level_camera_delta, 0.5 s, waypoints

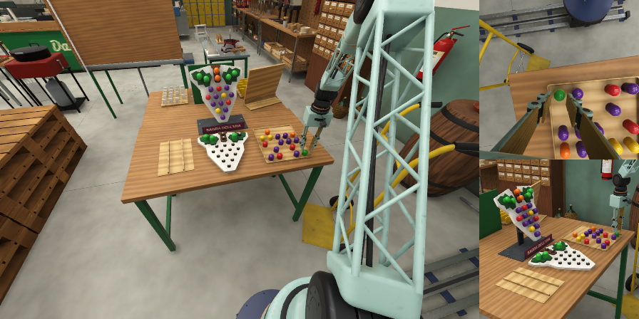R 402 700 826, 0 100 0, -100 0 4, 40. Camera 1591, 0 70 71, 100 0 0

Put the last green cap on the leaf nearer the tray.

R499526500
